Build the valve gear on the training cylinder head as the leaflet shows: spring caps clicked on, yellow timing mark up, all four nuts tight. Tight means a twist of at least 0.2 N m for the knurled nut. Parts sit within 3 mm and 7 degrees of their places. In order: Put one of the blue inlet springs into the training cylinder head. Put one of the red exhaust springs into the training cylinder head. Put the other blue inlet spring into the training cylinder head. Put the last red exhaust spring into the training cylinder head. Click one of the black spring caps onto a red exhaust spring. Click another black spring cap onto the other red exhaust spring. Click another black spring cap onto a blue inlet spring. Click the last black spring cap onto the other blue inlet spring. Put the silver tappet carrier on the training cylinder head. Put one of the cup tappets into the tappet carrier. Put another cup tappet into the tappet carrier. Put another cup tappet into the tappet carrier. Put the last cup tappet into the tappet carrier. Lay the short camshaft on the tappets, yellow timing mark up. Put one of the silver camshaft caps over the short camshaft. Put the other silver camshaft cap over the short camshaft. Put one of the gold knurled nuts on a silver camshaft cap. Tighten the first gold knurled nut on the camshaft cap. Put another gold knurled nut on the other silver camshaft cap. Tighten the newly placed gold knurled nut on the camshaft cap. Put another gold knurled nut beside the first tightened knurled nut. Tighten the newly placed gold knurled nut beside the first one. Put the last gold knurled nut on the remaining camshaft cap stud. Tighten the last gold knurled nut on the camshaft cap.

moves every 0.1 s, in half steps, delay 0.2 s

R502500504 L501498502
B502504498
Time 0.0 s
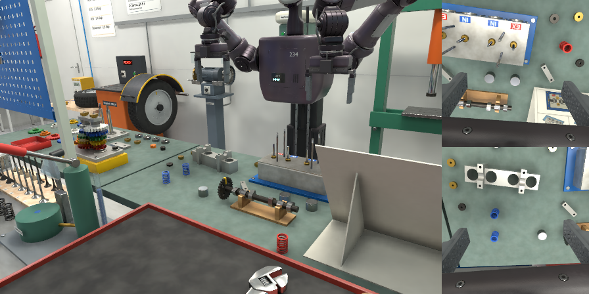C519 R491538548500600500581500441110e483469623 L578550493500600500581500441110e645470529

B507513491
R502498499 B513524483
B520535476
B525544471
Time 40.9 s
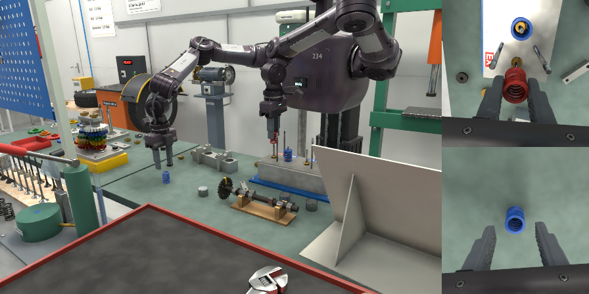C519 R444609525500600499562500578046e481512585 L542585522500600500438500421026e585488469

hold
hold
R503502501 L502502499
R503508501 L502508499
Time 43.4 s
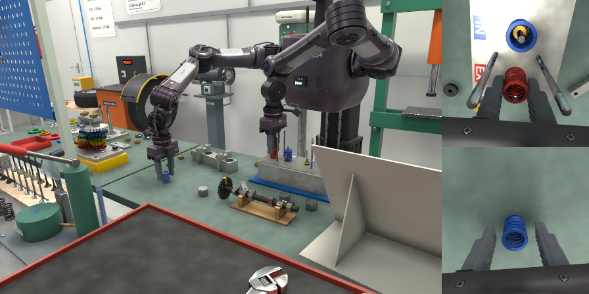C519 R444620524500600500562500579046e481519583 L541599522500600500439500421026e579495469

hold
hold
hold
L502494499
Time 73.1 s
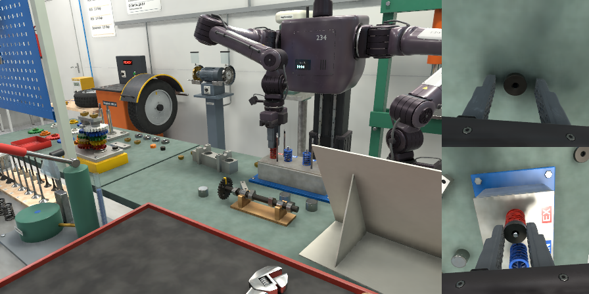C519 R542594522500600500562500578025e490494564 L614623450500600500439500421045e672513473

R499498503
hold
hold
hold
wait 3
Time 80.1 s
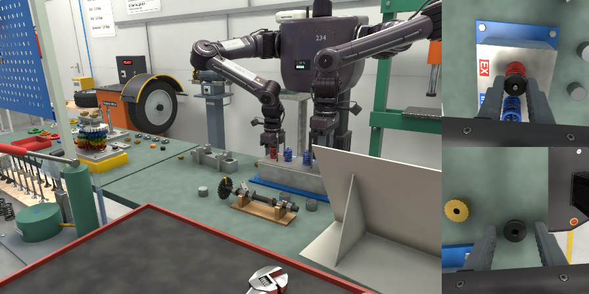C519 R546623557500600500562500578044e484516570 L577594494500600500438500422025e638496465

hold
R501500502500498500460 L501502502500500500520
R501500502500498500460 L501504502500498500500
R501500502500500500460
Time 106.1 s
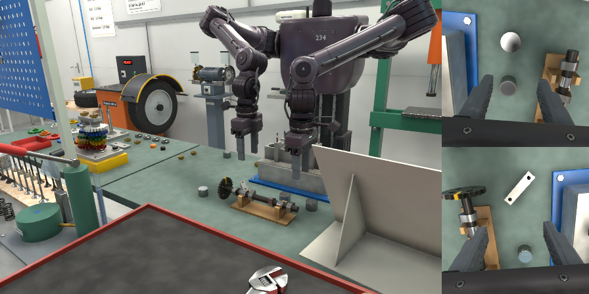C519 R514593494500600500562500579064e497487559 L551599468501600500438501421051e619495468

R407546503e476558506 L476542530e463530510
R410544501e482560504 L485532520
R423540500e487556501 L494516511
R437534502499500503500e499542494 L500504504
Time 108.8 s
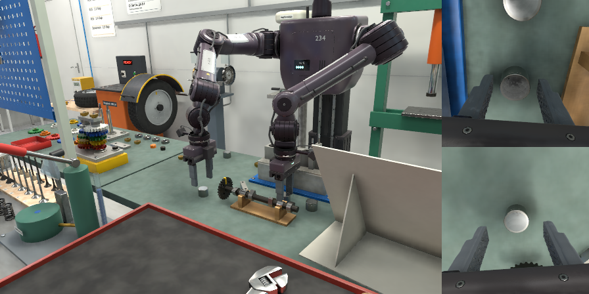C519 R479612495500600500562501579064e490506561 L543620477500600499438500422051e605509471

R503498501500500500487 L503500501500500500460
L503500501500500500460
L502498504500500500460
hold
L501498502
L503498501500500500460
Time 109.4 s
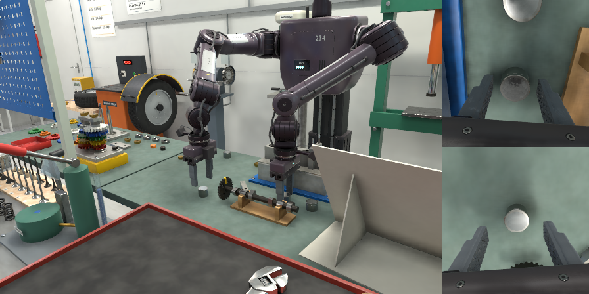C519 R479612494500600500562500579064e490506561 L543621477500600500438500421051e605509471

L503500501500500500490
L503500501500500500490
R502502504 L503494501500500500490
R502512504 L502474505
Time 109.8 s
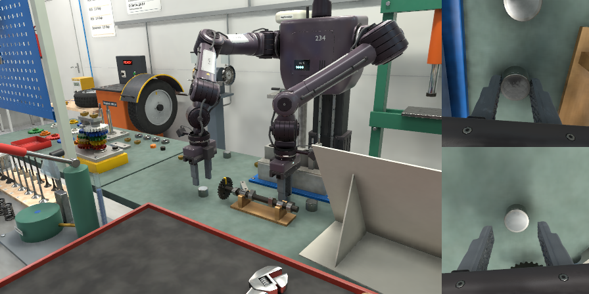C519 R479612495500600500562500579051e490506561 L543620477500600500438500422033e605509471

R502524504500502500500 L502448510
R504528505 L509424525e514454498
R504526505 L514410540e519448498
R502522504 L513412549e518452501
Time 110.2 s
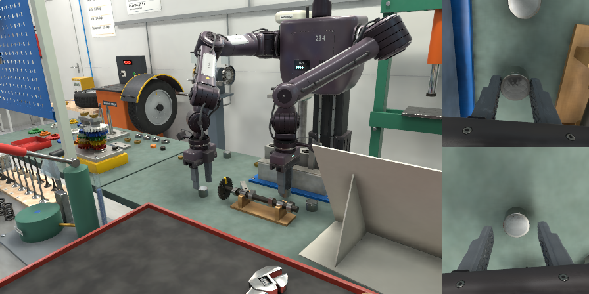C519 R479616495500600500562500578051e490508561 L544613479500600499438500421033e606506471

R501516502 L514420551e512460503
L513430549e511464504
L512440545e505468506
L513450538
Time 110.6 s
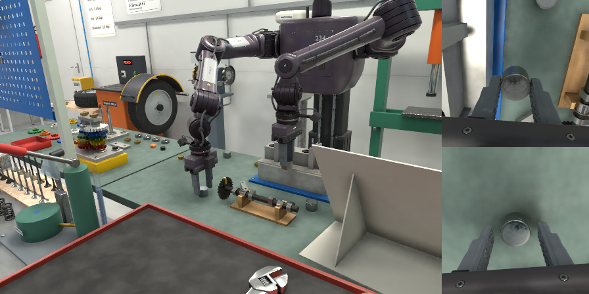C519 R479620495500600500562500578051e491512560 L546596487500600499438499422033e611495470

L517460532
L530476528
L543490527
L554498526
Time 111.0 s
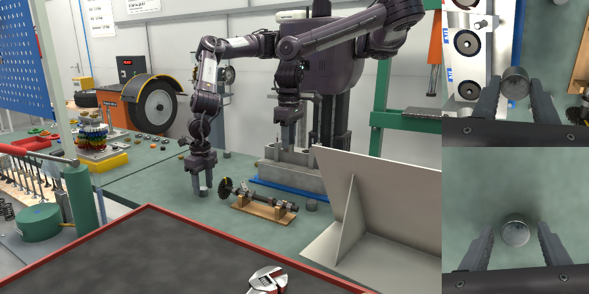C519 R479620495500600500562500578051e491512560 L549585496500600499438500421033e613488471

L557502525
L549502522
L538504516
L523510512
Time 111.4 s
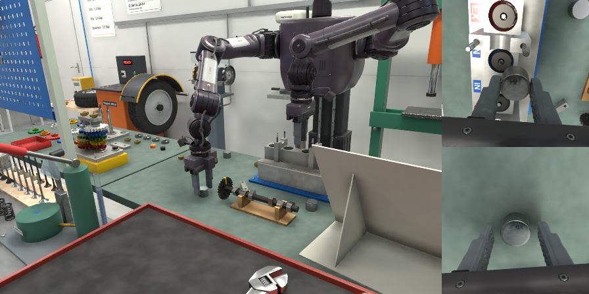C519 R479620495500600500562500578051e491512560 L561584501500600499438499422033e621488469

L511516506
L503510503
Le500496500
hold
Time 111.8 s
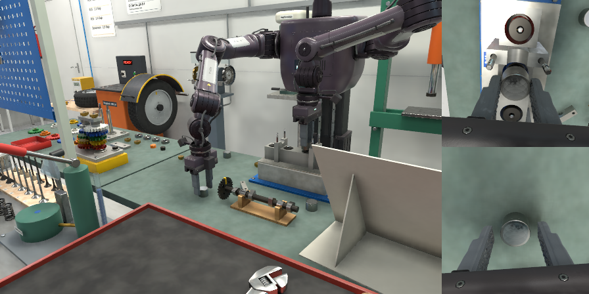C519 R479620495500600500562500578051e491512560 L566587503500600500438500422033e624490468

R502498504 L503498503
hold
hold
hold
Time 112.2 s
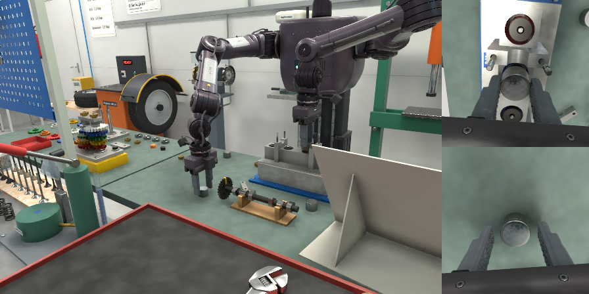C519 R479620495500600500562500578051e491512560 L566587503500600500438500422033e624490468

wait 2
R500498504 L503500501501498502500
L504502500
R501498502 L504502500500500500500
L503504501
L501506502
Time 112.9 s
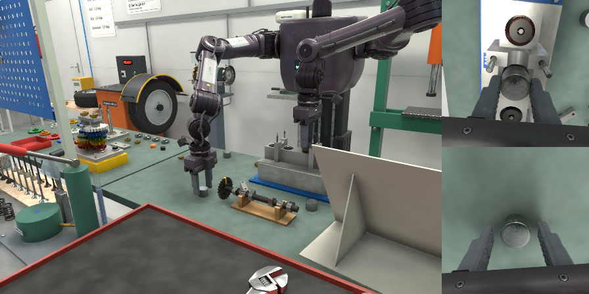C519 R479620495500600500562500578051e491512560 L566587503500600500439500421033e625490468

L501506502
L501504502
L501504502
L501506502
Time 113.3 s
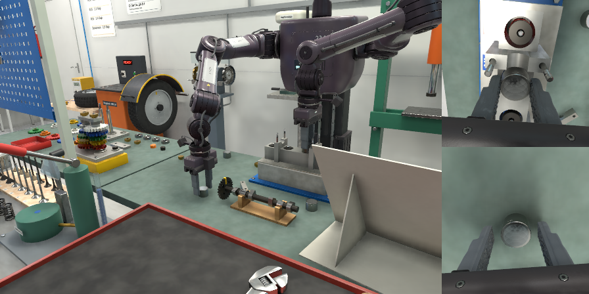C519 R479620495500600500562500578051e491512560 L566589503500600500438500421033e624491468

L501508502
L503508501
L503508501
L501508502
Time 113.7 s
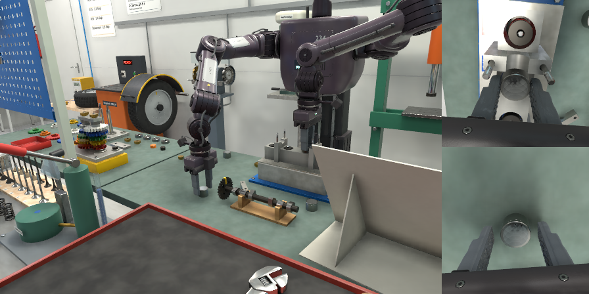C519 R479620495500600500562500578051e491512560 L566590503500600500438500421033e624492468

L501506502
hold
L501500502
hold
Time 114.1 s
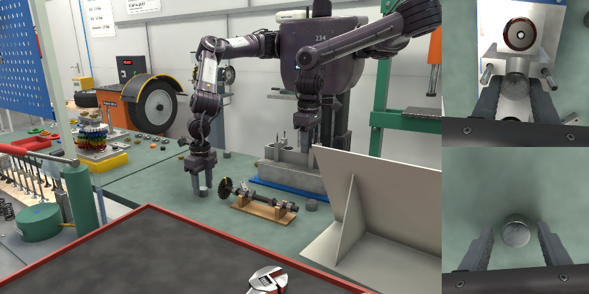C519 R479620495500600500562500578051e491512560 L566592503500600500438500421033e623493467

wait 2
R502498504500498500460e503512497 L501500502500500500518
R502498504500498500460e502516499
R501500502500500500460e505514498
R501500502500502500460e505514496
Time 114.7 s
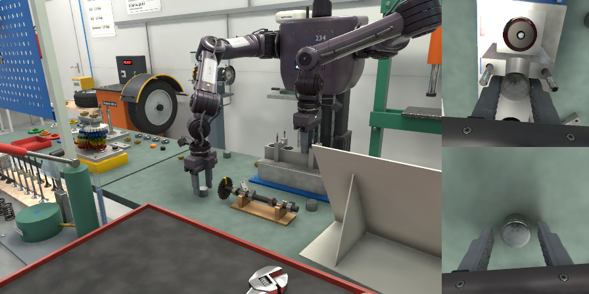C519 R479620495500600500562500579051e491513560 L566593503500600500438500421033e623493467

R503498501500500500466
hold
L503498503
R503496503 L503496503
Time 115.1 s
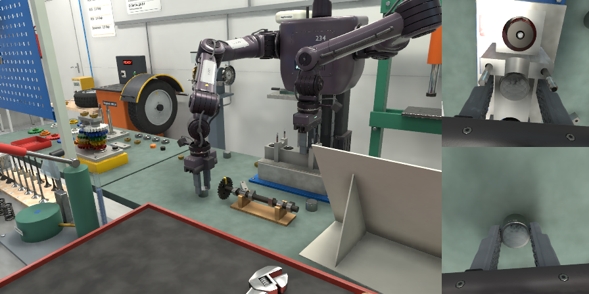C519 R479621495500600500562500579033e491514560 L566593502500600500438500421051e623493467

R509484505 L500484500e503488501
R517470508 L495472498e500480504
R532458512 L479472492
R548450518 L465478481
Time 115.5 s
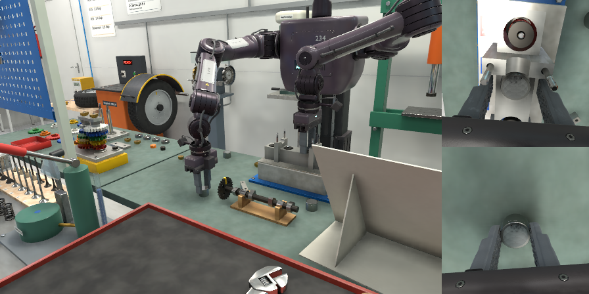C519 R480619495500600500562500579033e490513561 L566591502500600500438500421051e623492468

R562440520 L450484463
R572434522 L442490449
R576432523e498458510 L454502442
R579432524e501454508 L471516436
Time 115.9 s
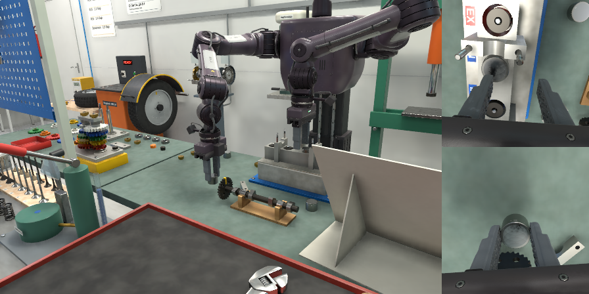C519 R490609498500600499562501579033e487506566 L558587498500600500439500421051e620490469

R580430525e504460505 L495534430
R579430524e504466505 L513550426
R579430524e513456499 L529562428
R576432523e524440494 L537568435
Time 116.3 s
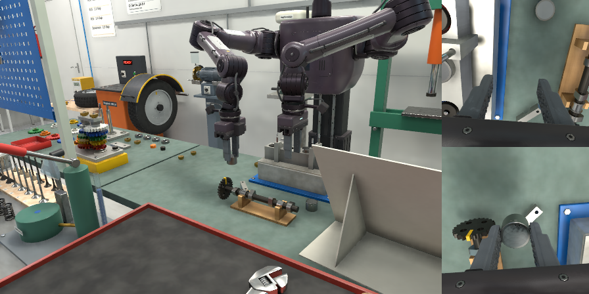C519 R504596502499600499562501579033e486497569 L550589486500600500438501421051e618492469

R573438522e527442492 L538562448
R568444520e528446494 L535554460
R559452519e524456496 L525542473
R555460519e519474494 L515532484
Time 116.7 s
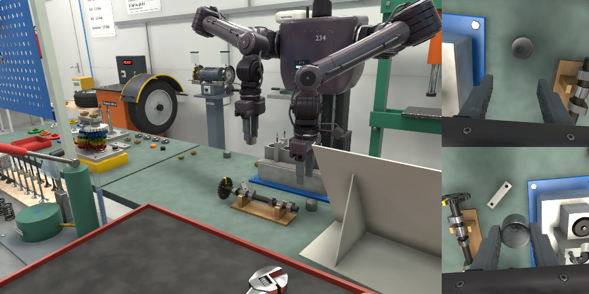C519 R521581506499600499562501579033e490485569 L556603470500600500438501421051e622499466

R558476517e518490485 L506518495
R564492515e522498475
R565498512e521500473
R561500514e522502475
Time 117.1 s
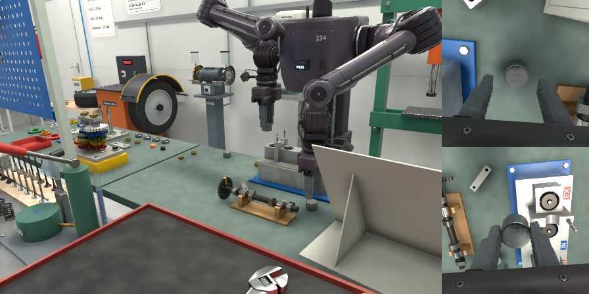C519 R536571510500600500562500579033e494478567 L561612464500600500438500421051e624502466

R553502511e518506477
R543504511e515506480
R528508509499500498500e512508483
R516518506e506510489
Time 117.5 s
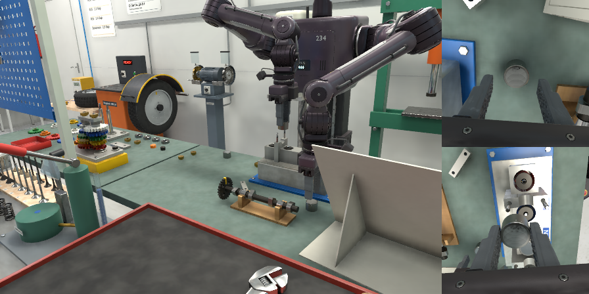C519 R549571512499600500562500579033e499478562 L561612464500600500438500421051e624502466

R506532504
R502544504
R501546502
R501542502
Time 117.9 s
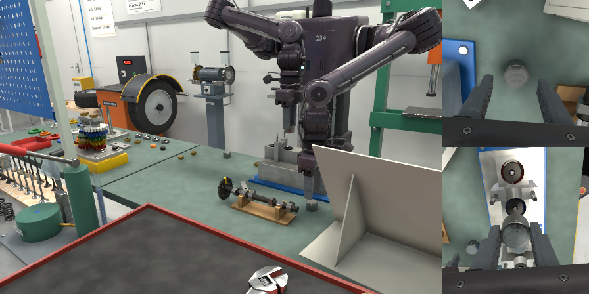C519 R553575513500600500562500579033e501481559 L561612464500600500438500421051e624502466

R501532502
R500524504
R500512504
hold
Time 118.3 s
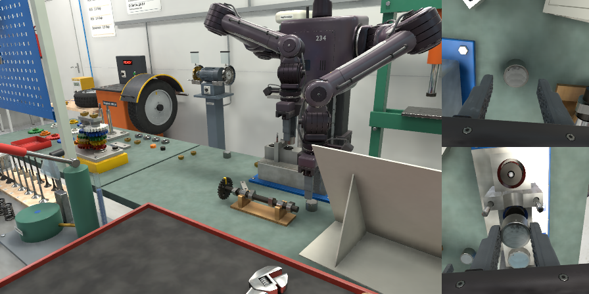C519 R554584512500600500562500579033e501486556 L561612464500600500438500421051e624502466

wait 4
L499498503
hold
R499498503 L500498504
L500498504
hold
R498500505 L499500503
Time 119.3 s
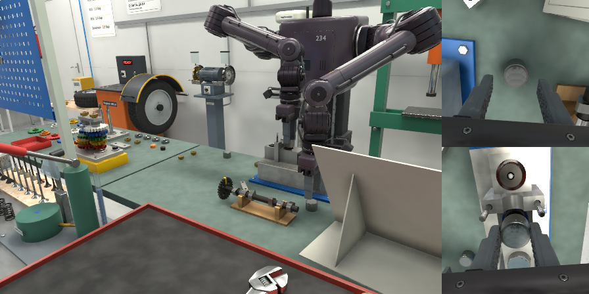C519 R554587513500600500562500579033e501487555 L561612464500600500438500421051e624502466

R494500507 L499506503
R494502507 L499510503
R498504505 L499510503
R500504504 L499510503
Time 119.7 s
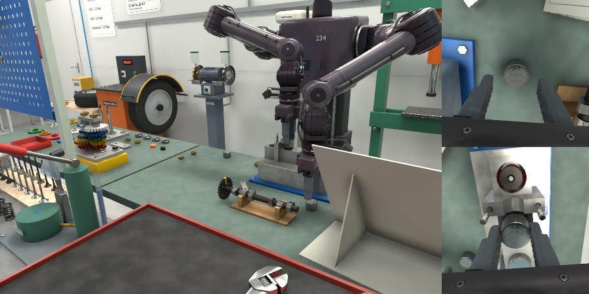C519 R553587513500600500562500579033e500487556 L561613464500600500438500421051e623503466

R499504503 L501510502
R499504503 L501508502
R502504504 L501508502e492500501
R502504504e505500496 L500510504
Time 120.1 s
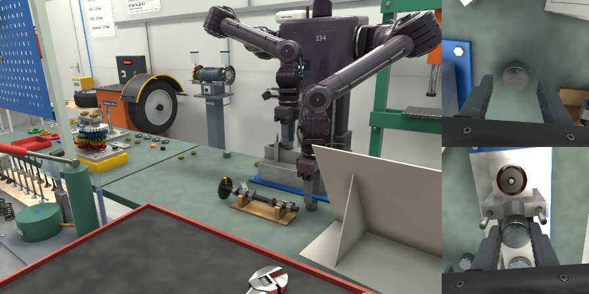C519 R552588513500600500562500579033e500488556 L560616464500600500438500421051e623504466

R499506503 L500510504
R499506503500502500500 L501508502
R499508503 L501508502
R501508502 L499506503
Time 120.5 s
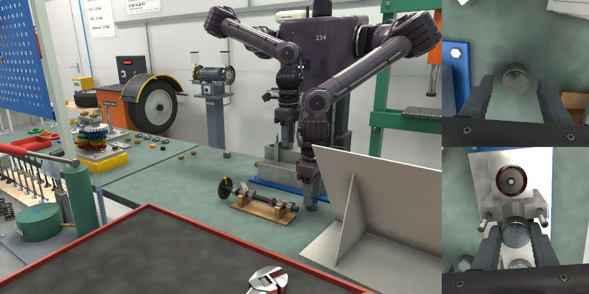C519 R553590513500600500562500579033e500488555 L561618464500600500438500421051e621505466

R501508502 L499506503
R499506503 L501506502
R499504503
hold
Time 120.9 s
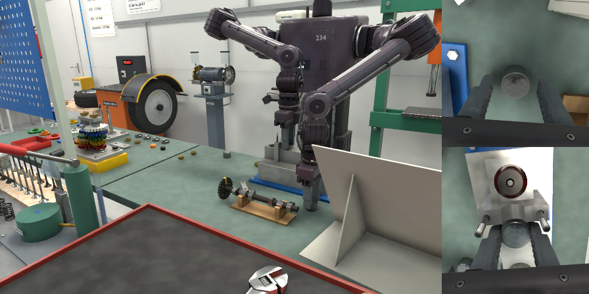C519 R553592513500600500562500578033e500489554 L560620464500600500438500421051e621506466

hold
R501498502500498500518 L499498503500500500460
L499498503500500500460
L500500504498500501460
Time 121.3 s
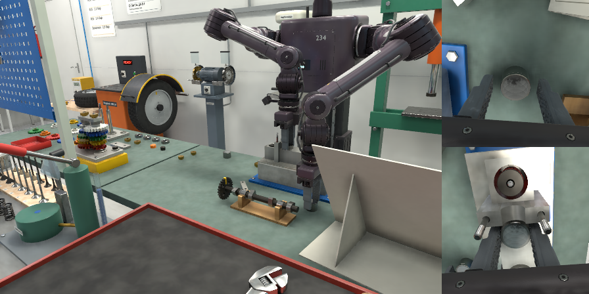C519 R553593513500600500562500578033e500490554 L561620464500600500438500421051e621506466

hold
L501498502500500500500
R500500504 L501498502500500500462
hold
